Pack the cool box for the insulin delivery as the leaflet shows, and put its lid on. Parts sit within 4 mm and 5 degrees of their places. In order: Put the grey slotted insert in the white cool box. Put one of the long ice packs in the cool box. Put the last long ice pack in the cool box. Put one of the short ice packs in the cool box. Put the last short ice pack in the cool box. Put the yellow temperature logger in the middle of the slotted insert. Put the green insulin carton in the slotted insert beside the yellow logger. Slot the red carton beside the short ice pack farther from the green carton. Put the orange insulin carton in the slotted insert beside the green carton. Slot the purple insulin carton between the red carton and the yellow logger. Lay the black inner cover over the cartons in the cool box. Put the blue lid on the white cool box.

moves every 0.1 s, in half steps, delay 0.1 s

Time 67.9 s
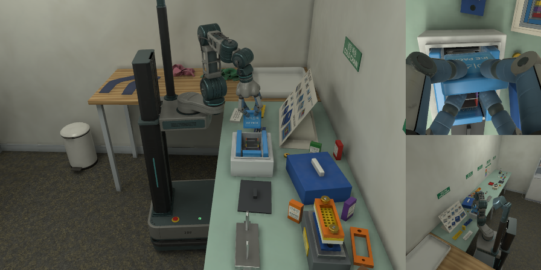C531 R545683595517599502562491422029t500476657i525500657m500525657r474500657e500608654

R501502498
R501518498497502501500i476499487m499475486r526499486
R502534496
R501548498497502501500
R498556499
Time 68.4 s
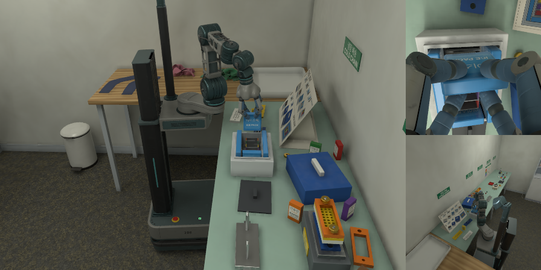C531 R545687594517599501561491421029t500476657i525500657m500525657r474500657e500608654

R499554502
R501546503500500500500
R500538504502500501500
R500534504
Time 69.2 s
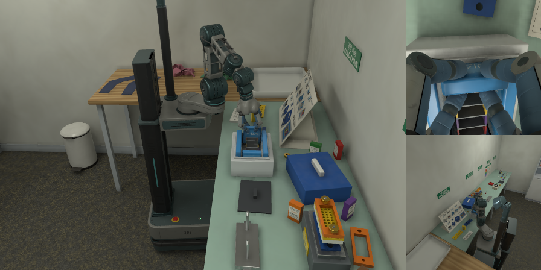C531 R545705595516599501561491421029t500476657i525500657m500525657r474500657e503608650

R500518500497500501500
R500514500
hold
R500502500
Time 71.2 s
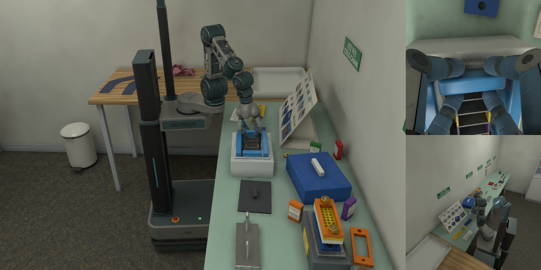C531 R545709595516599501561491421038t500473656i530500657m500530657r469500657e504608648

R500480500
R499464502498500499500t500499501
R499454506498498499500t500501500
R502454514499496502500t500501500r501500500
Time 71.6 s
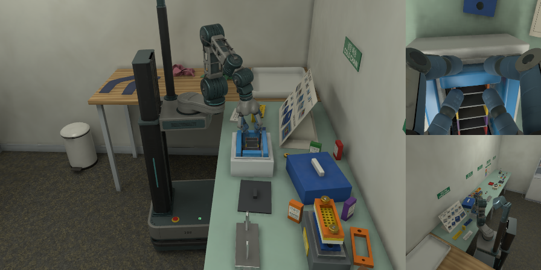C531 R545704595516599500561490421042t500469657i530500657m500530657r468500657e503608650

R504460533499490502500t500499500i501500500m500501500
R505466554498484504500r500500501
R505468576498478504500m500501500r499500500
R508470589496476503500m500501500r499500500
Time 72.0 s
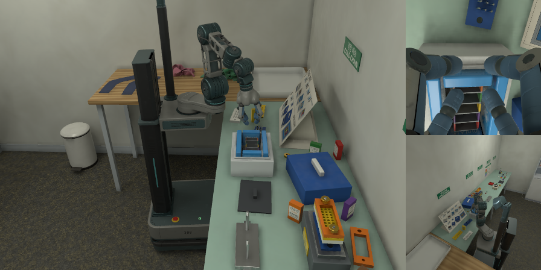C531 R546696603515599500567490427043t500469657i531500657m500531657r469500657e500609659

R510478597496474503500i501500500
R511484599497472505500
R513492600498472504500
R515496601498474504500
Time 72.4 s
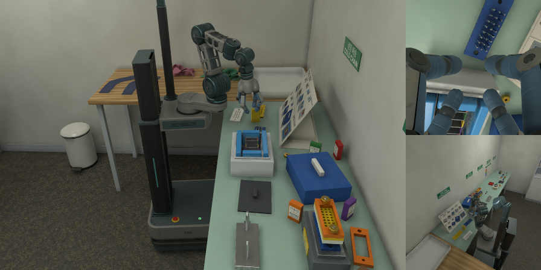C531 R548691624512599499581490442044t500469657i532500657m500532657r468500657e493612674

R515500601498474504500
R515502601498472504500
R515502601498472504500
R512500602499474502500
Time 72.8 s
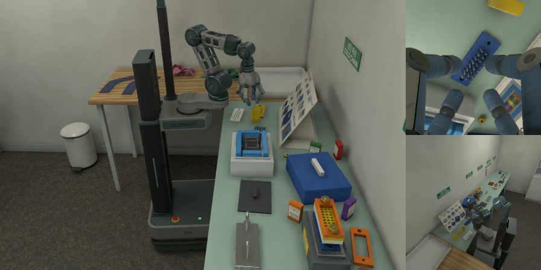C531 R551691645510599500591491459044t500469657i532500657m500532657r468500657e484616683

R509502603499474502500
R506502601498474504500
R505504603498474504500
R504506600498474504500
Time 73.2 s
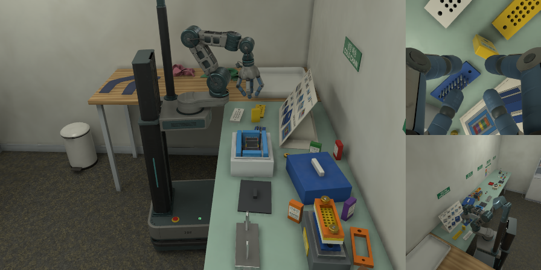C531 R552692667508600499597492477044t500469657i532500657m500532657r468500657e478618685

R503512597500474504500
R505516589501476503500
R505520576501480503500
R503518557500486500500
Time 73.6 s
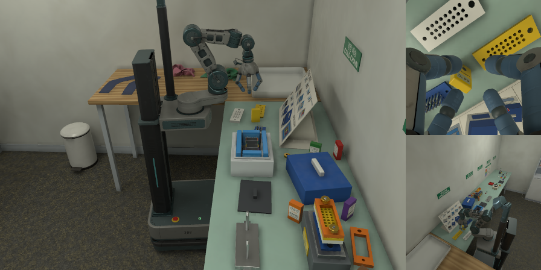C531 R553695687506600499600494495044t500469657i532500657m500532657r468500657e478616684

R501510530500492500500
hold
hold
hold
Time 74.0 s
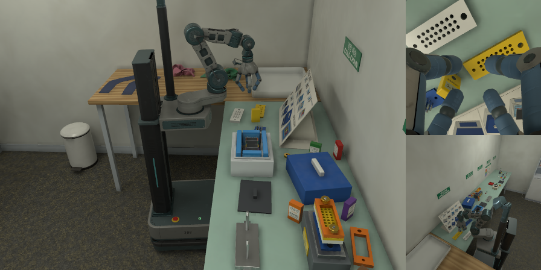C531 R553696693505600499600495500044t500469657i532500657m500532657r468500657e480614684

B498500504
B493500514
B486500528
B480499542
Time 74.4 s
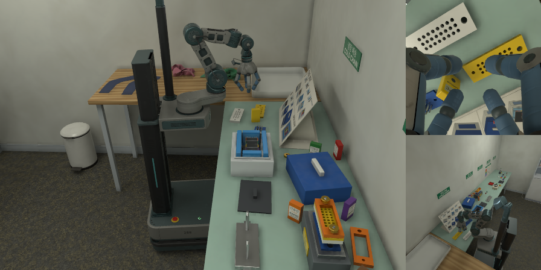C531 R551697695505600500600495503044t500469657i532500657m500532657r468500657e479614684

B475499553
R499500502 B470498560
R499500502 B467498566
B465498571
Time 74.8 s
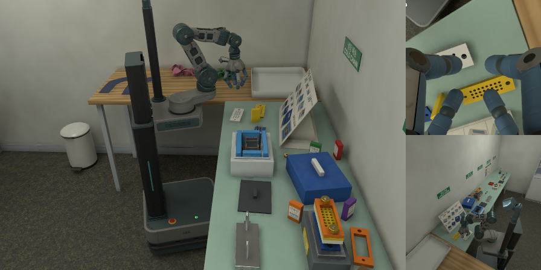C531 R534697710505600501598495520044t500469657i532500657m500532657r468500657e466614687

B463497573
B463497574
B464497570
B467498564
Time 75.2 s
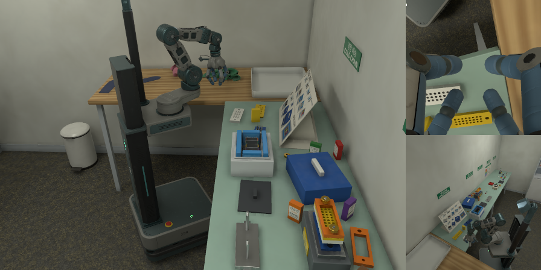C531 R507696726505600502591495541044t500469657i532500657m500532657r468500657e447614688

B471498557
B475499549
B480499539
B486499527
